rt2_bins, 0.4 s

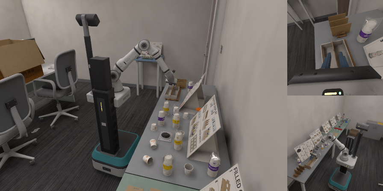R 394 -506 892, 73 -3 -68, -7 -100 -3, 26. Base. Camera -1353 -864 1606, 84 33 -43, 37 -93 -1

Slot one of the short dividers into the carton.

0 156 130 128 131 153 74 195 128 128 128
